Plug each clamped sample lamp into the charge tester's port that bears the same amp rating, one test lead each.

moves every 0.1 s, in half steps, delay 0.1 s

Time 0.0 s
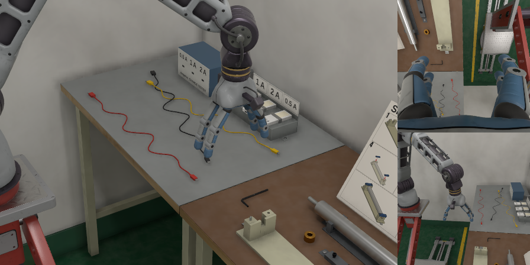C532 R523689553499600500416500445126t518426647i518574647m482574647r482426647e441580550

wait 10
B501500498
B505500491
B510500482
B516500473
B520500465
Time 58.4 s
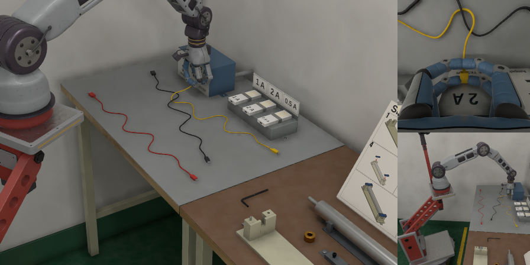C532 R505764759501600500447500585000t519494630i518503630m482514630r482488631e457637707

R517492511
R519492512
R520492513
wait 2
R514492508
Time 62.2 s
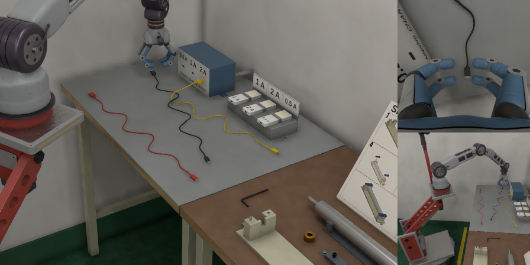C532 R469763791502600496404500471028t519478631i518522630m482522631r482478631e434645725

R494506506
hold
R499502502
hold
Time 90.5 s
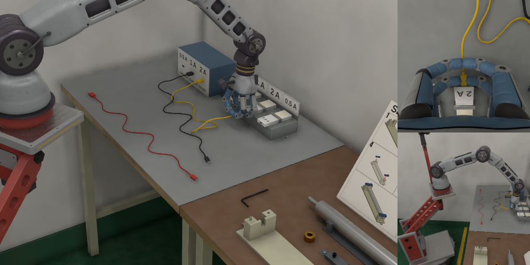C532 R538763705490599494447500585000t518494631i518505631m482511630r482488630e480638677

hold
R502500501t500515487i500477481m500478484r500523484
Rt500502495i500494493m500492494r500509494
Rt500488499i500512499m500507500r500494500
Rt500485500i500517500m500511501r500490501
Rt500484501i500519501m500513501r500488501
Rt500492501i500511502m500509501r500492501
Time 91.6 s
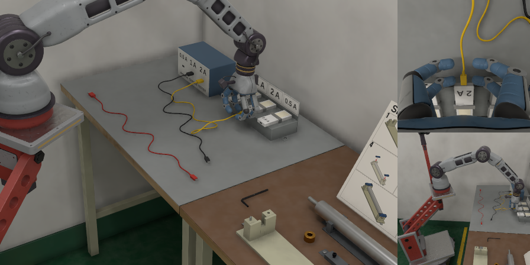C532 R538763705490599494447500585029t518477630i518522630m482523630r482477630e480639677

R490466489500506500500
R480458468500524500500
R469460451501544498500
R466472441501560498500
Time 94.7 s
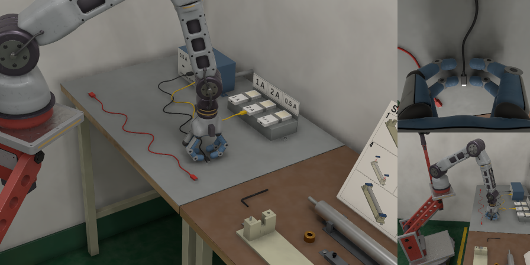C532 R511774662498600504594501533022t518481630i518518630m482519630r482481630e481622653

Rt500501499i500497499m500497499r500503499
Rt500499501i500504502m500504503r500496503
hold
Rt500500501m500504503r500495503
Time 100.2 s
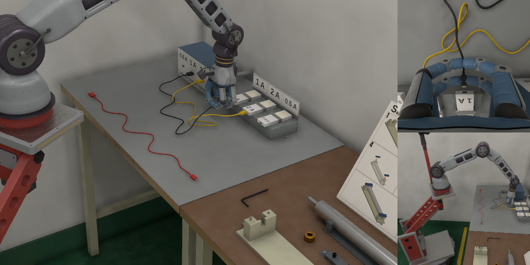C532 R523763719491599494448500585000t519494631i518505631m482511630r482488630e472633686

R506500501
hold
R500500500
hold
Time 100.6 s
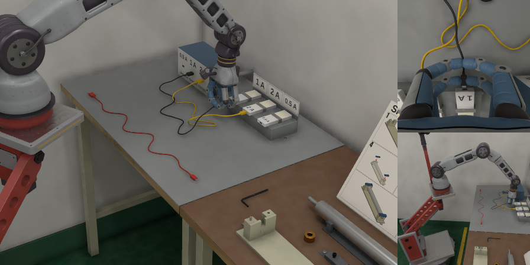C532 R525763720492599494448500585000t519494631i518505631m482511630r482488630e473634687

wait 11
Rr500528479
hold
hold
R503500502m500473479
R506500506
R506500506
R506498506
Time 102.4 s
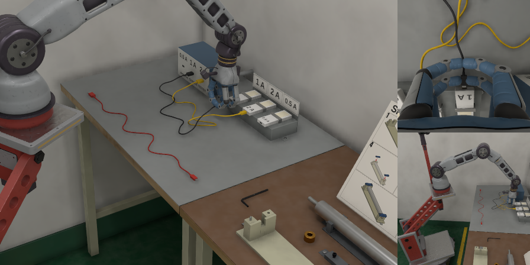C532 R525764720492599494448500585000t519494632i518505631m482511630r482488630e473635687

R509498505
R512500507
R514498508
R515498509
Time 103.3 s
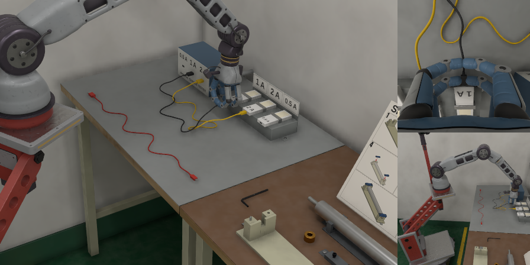C532 R527764722491599494448500585000t519494632i518505631m482511630r482488630e474637687

hold
R503498502
R498498499
hold
hold
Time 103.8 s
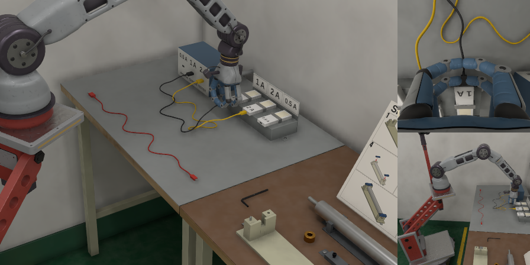C532 R527763722492600495448500585000t519494632i518505631m482511630r482488630e473637687

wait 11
R500500500t500518485i500475478m500475481r500526481
R502500501t500506493i500488489m500486490r500514490
Rt500492498i500508498m500503498r500498498
Rt500484501i500516500m500510501r500490501
Rt500483502i500519501m500512501r500488501
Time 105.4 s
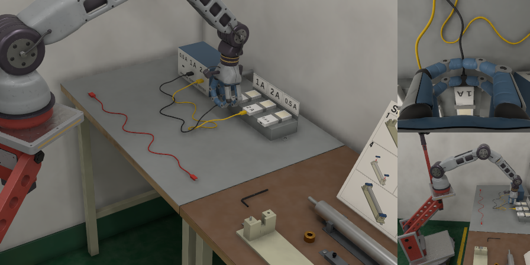C532 R527763722491599494448500585000t519492630i518506630m482511629r482488630e474637687

Rt500489501i500514502m500511502r500489502
Rt500497499i500505500m500504500r500496500
Rt500501499
R498498499i500499500m500499500
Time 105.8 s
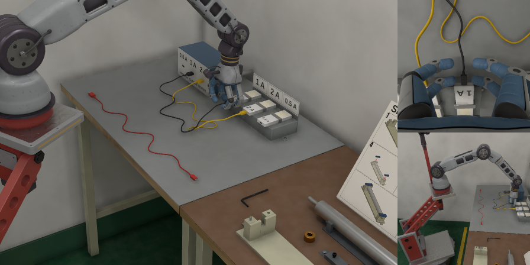C532 R527763722492599494448500585030t519477631i518523631m482523631r482477631e474637687

R496482495r500501500
R491464488
R484454462500512500500
R476460433500526500500
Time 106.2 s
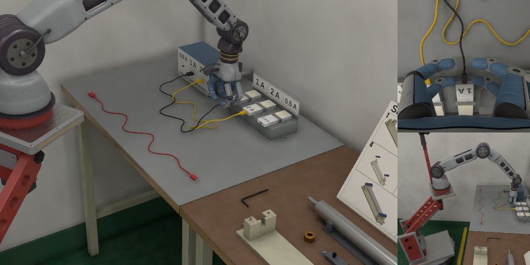C532 R526759720492600495448500585028t519478631i518522630m482522630r482478630e472633686

R470472404503542499500
R466486387501554498500
R465494377500562500500
R464500379500568500500
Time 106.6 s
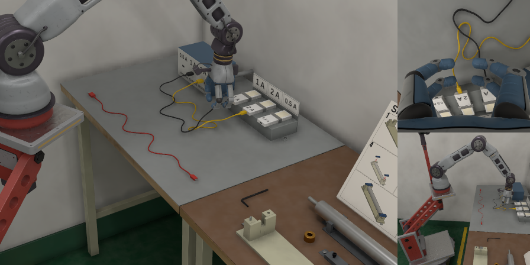C532 R520753701492600498475500597028t519478631i518522630m482522630r482478630e471618674

R465500377499572497500
R463500378499572497500
R464504376498572499500
R466510380498570499500
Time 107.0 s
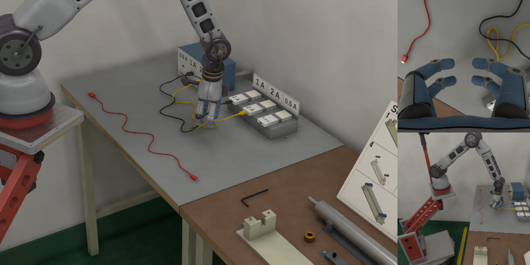C532 R512753674494600503528499596028t519478631i518522630m482522631r482478630e470608659

R466522387498562499500
R468532396498554499500
R474538413498542499500
R479536435498530499500
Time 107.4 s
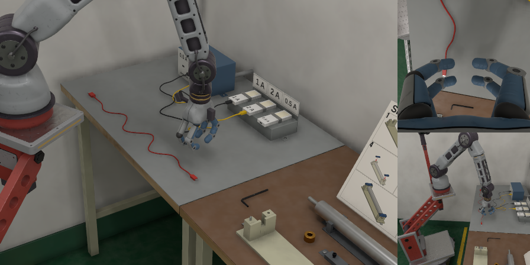C532 R504757650496600504570499572028t519478631i518522630m482522631r482478630e472606643

R486528458497518501500
R491520473497510501500
R496514483
R497510489
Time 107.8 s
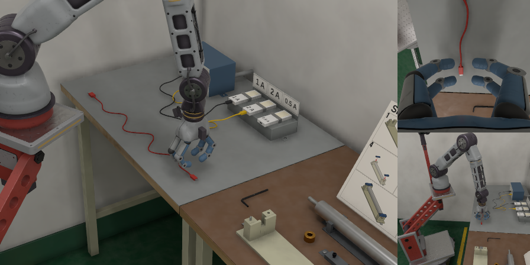C532 R501764639497600504581500559028t519478631i518522630m482522631r482478630e476610636

hold
hold
hold
hold
hold
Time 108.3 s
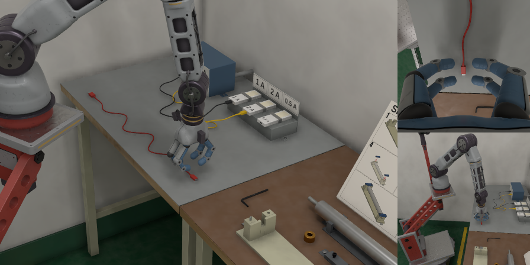C532 R501765638497600503581500559028t519478631i518522630m482522631r482478630e476611635

R499516502t500503500i500497500m500497500r500503500
R496534502t500502499i500497499m500497499r500503499
R496542502t500508496i500487494m500487494r500513494
R499538502t500501500i500498500m500498500r500502500
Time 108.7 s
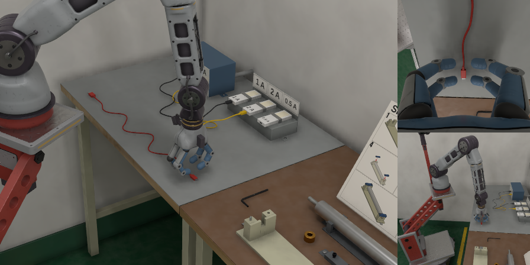C532 R500770638497600503581500559023t519480630i518520630m482520630r482480630e478614635

R500528500t500502499i500496499m500496499r500504499
R498518499t500507497i500490496m500490496r500510496
R500508500t500498501i500502502m500502502r500498502
Rt500498502i500505503
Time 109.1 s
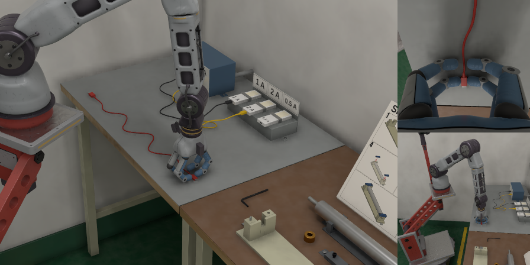C532 R500775638497600503581500559008t519486628i518511627m482512627r482488627e482619635

Ri500508504m500507504r500493504
Rm500506503r500494503
Rm500506502
Rm500505502r500495502
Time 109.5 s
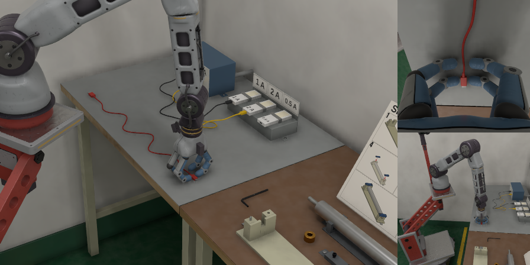C532 R500775638497600503581500559019t519482631i518517630m482516630r482484630e482619636

Rt500504500i500498500m500501502r500499502
R501502498t500506500i500495500m500496501r500504501
hold
R501502498t500504500i500495500m500495500r500505500
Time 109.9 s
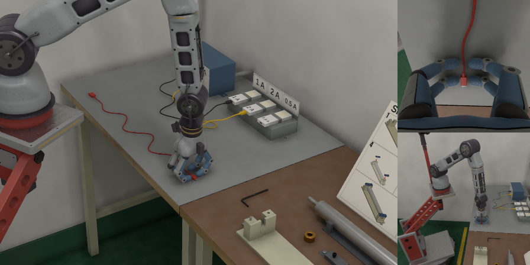C532 R500775638497600503581500559013t519486631i518515630m482516631r482484630e482619636

Rt500503500i500495500m500495500r500505500
Ri500495500m500495500r500505500
Rt500503500i500495500m500500501r500499500
Rt500503500i500495500m500501500r500499500
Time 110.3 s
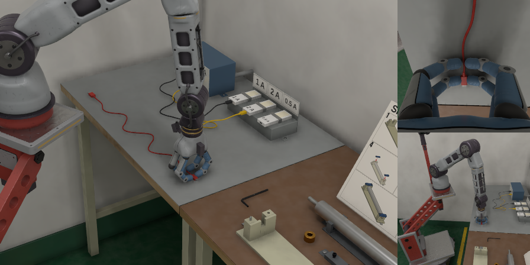C532 R500775638497600503581500559003t519490631i518509631m482513631r482488631e482619635

Rt500504500i500495500
Rt500504500i500495500
Rt500504500i500495500
Rt500505499i500496499
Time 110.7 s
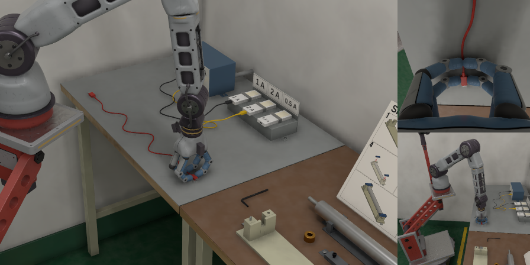C532 R500775638497600503581500559000t519492632i518506632m482513630r482487630e482619635

Rt500504496i500492495m500494497r500506497
Rt500512491i500482486m500482490r500517490
Rt500518484i500473476m500474481r500526481
Rt500520484i500472475m500473480r500527480
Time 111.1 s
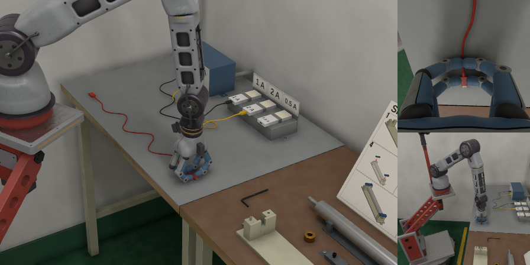C532 R500775638497600503581500559000t519493631i518505631m482511629r482488630e482619635

R500500500
R500496500
R500488500
R500478500
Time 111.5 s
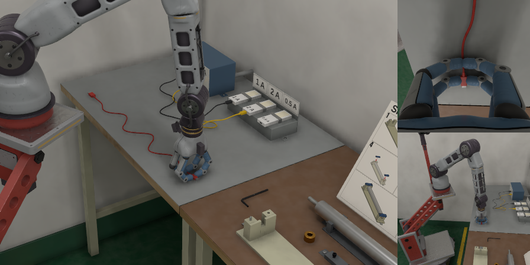C532 R500774638497600503581500559000t519494631i518505631m482511630r482488630e482619635

R500470500
R500468500
R498472499i500472475
R500482500
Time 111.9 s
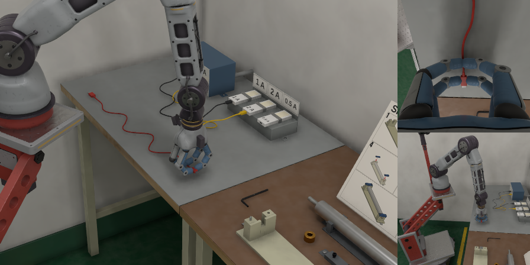C532 R500768638497600503581500559000t519494631i518505631m482511630r482488630e479614635

hold
hold
hold
R510488511500492500500
R520476524502482501500
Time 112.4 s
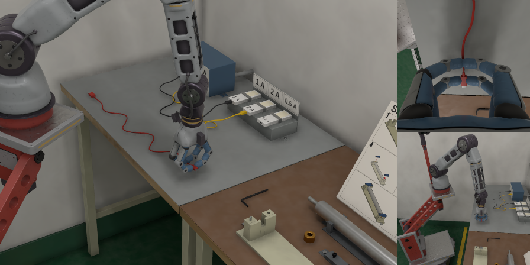C532 R500766638497600503581500559000t519494631i518505631m482511630r482488630e477612635

R532466539502468501500
R542464550502456501500
R551468558502448501500
R554476561502444504500
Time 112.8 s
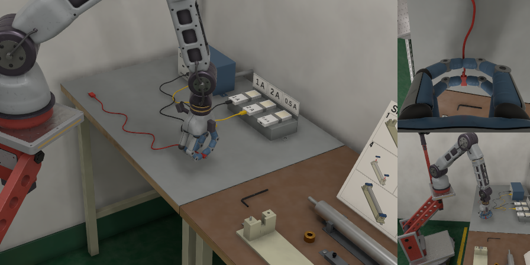C532 R507760646496600504565500576000t519494631i518505631m482511630r482488630e475609640

R554486561502442504500
R552492560501442503500t500520483
R550496559501442503500
R550498559501442503500
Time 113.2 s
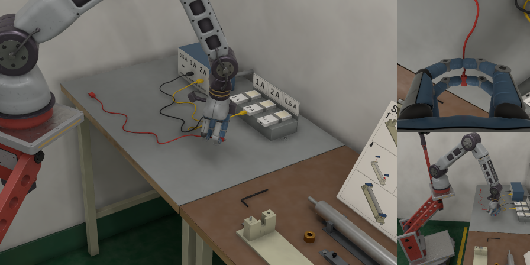C532 R519756659492600502527500596000t519494631i518505631m482511630r482488630e476612649

R552500560501442503500
R554504561501440503500
R557508564501442503500
R560514563498446503500
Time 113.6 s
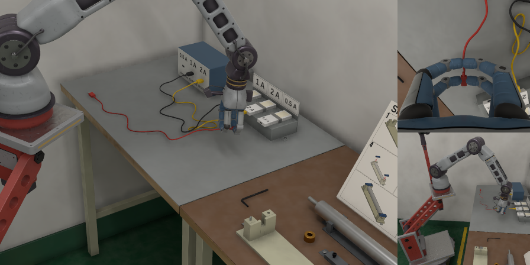C532 R530756672489599498482500598000t519494631i518505631m482511630r482488630e479620657

R553524552499456502500
R543530536500468500500
R533524523500482500500
R523516516
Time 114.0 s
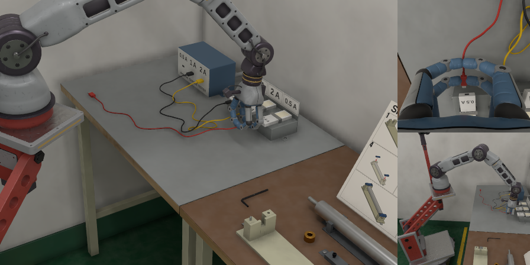C532 R542761683488599494450500587000t519494631i518505631m482511630r482488630e483634665

R515506509
R510502506
hold
hold
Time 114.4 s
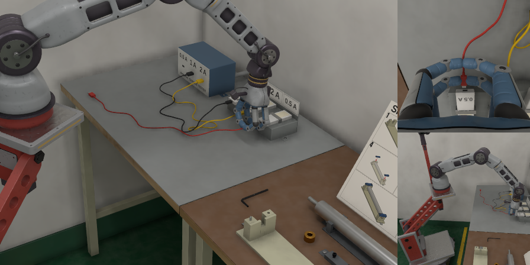C532 R545763685488599493448500585000t519494631i518505631m482511630r482488630e485639666

hold
R500500500500498500500
hold
hold
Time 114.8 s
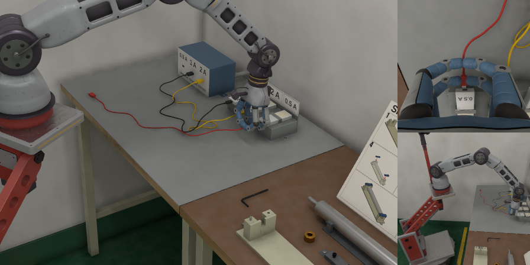C532 R546763686488599493447500585000t519494631i518505631m482511630r482488630e485639666

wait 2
R504500505
R506500509
R507502507
R507502504
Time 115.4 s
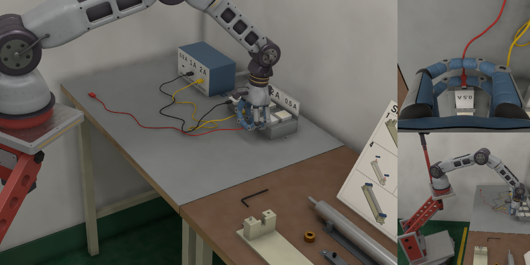C532 R546763687489599493447500585000t519494631i518505631m482511630r482488630e485640667

R509500505
R511500509
R514500511
R515498509
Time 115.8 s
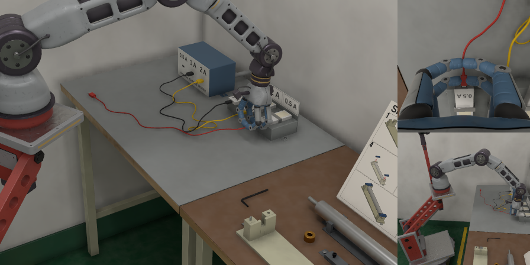C532 R547763687488599493447500585000t519494631i518505631m482511630r482488630e485642667

R514498508i500471475r500528479
hold
hold
hold
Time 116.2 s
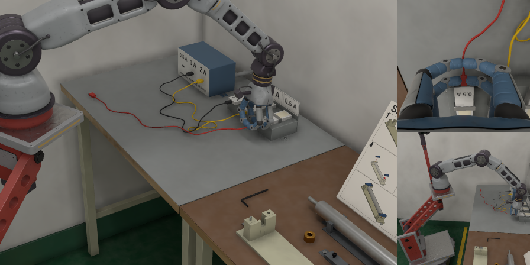C532 R548763688488599493447500585000t519493632i518505631m482511630r482488630e486643667

hold
R503498502
R500498500
R498498499
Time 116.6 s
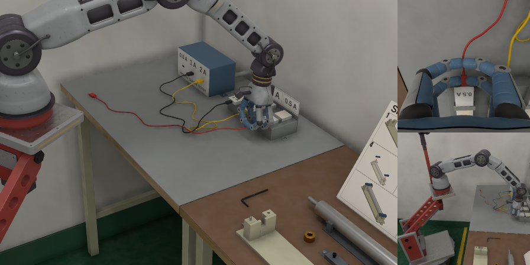C532 R548763688488599493447500585000t519493632i518505631m482511630r482488630e485642667

hold
Rm500473479
hold
hold
R500500500t500517485i500475478m500476482r500525481
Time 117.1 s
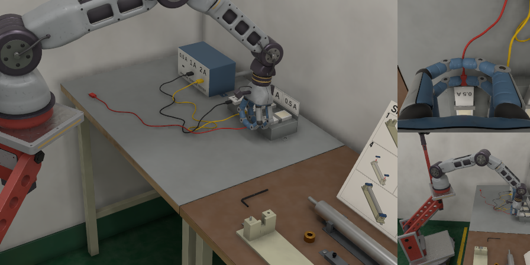C532 R548763688488599493447500585000t519493632i518505631m482511630r482488630e485642667

R502500501t500505492i500490490m500488491r500513491
Rt500490499i500509498m500504499r500496499
Rt500485500i500517500m500511501r500490501
Rt500484501i500519501m500512501r500488501
Rt500491501i500513502m500510502
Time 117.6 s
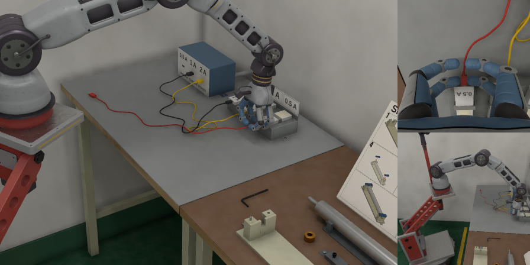C532 R548763688488599493447500585015t519483631i518514630m482517630r482483630e485642667

Rt500498499i500505500m500504500r500496500
Rt500501500m500501500r500500501
R500498500i500499500m500499500r500501500
R496482500
R486464500
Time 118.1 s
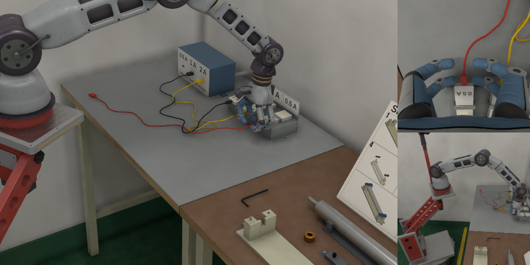C532 R549763688488599493447500585029t519478631i518523630m482523630r482477631e485642667

R460456511500492500500
R432460526500482500500
R409472540501472498500
R394486550501464498500
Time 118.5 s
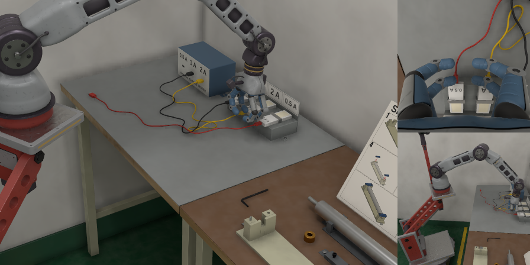C532 R540755691489599493442500581028t519478631i518522630m482522631r482478631e480630669

R386496554500460500500
R386498554500456500500
R386500554503454499500
R386500554503452499500
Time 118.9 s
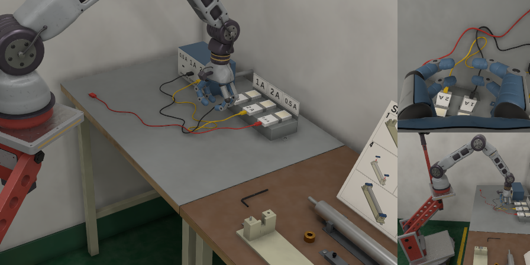C532 R516753702493599491420500560028t519478631i518522630m482522631r482478631e468617678

R386500554503450499500
R386500554502448501500
R387500553502448501500
R388502555503446499500
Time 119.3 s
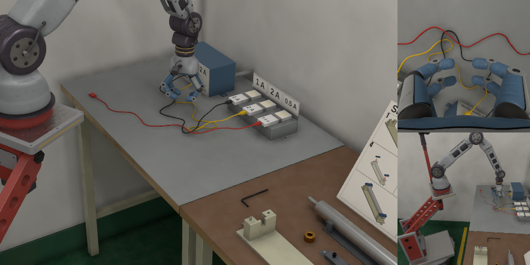C532 R491753714498600491403500526028t519478631i518522630m482522631r482478631e455609688

R386500554504446500500
R386500554503448502500
R387500553502450501500
R387502553502452501500
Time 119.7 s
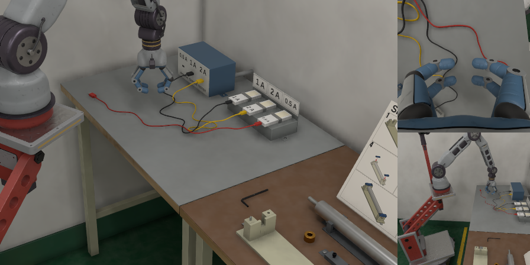C532 R467753726502600493401501486028t519478631i518522630m482522631r482478631e440605698

R386504554503454502500
R389510554502456504500
R396522551501460503500
R403532546502464501500
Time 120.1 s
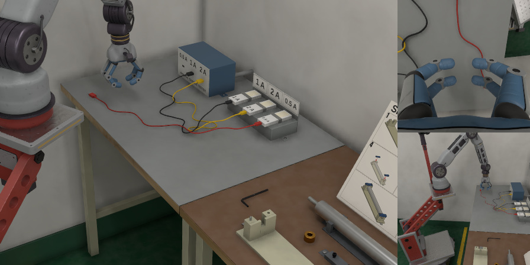C532 R442754738503600495412500452028t519478631i518522630m482522631r482478631e424604707

R420536538503472502500
R441534527503482502500
R462530516501488503500
R474520512
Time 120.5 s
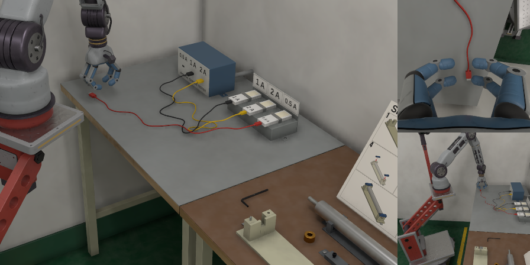C532 R425761746503600497425500434028t519478631i518522630m482522631r482478631e413610716

R486514508500498500500
R490508505
hold
hold
